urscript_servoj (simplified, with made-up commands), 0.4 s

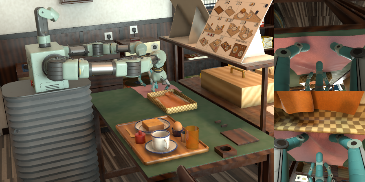R joints 85 13 -87 57 -110 82 52, 657 -19 24, 13 33 -93, -84 53 7, 55, tips 0 -37 147, 29 17 147, -32 18 147. L joints 84 25 -84 53 -108 89 27, 670 155 22, 10 -34 -93, 89 45 -7, 55, tips 0 37 146, 29 -17 146, -31 -18 147. Torso joints 241. Base. Camera -201 -2000 702, 32 90 -30, 93 -36 -6
right: servoj([1.4827, 0.2265, -1.5223, 0.9972, -1.9183, 1.4396, 0.9039])
right: rq_move(157)
right: set_thumb([0.000, -0.037, 0.147])
right: set_index([0.029, 0.017, 0.147])
right: set_middle([-0.032, 0.018, 0.147])
left: servoj([1.4601, 0.4288, -1.4594, 0.9256, -1.8819, 1.5552, 0.4727])
left: rq_move(157)
left: set_thumb([0.000, 0.037, 0.146])
left: set_index([0.029, -0.017, 0.146])
left: set_middle([-0.031, -0.018, 0.147])
set_torso([0.241])
set_base([0.000, 0.000, 0.0000])

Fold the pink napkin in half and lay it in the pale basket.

right: servoj([1.4764, 0.2126, -1.5197, 0.9589, -1.9147, 1.4299, 0.8802])
right: rq_move(156)
right: set_index([0.031, 0.014, 0.147])
left: servoj([1.4576, 0.4145, -1.4596, 0.8901, -1.8771, 1.5548, 0.4507])
left: rq_move(142)
left: set_index([0.040, -0.022, 0.148])
left: set_middle([-0.032, -0.018, 0.147])
set_base([0.000, 0.000, -0.0003])
